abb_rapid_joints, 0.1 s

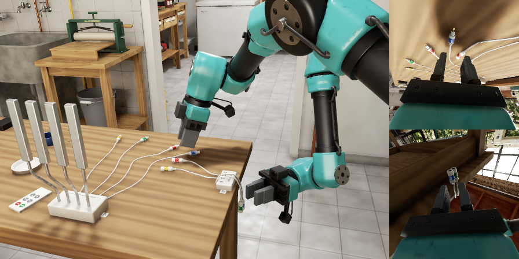R joints 13 61 134 -69 -79 -24, 528 -93 791, 48 88 2, -88 48 1, 22. L joints -32 65 75 -44 55 102, 726 -102 895, 23 22 -95, -67 74 1, 32. Camera 262 595 1300, 48 -77 -41, -86 -52 -4
T_ROB_R: MoveAbsJ [12.9,60.7,134.5,-69.4,-78.7,-24.1], vmax, fine, tool0;
T_ROB_R: g_MoveTo 22.3;
T_ROB_L: MoveAbsJ [-31.9,64.6,74.9,-43.8,55.5,102.0], vmax, fine, tool0;
T_ROB_L: g_MoveTo 32.3;

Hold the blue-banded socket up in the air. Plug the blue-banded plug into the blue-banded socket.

T_ROB_R: MoveAbsJ [12.8,60.8,134.3,-69.2,-78.7,-24.2], vmax, fine, tool0;
T_ROB_L: MoveAbsJ [-32.0,64.6,74.8,-43.7,55.6,102.0], vmax, fine, tool0;
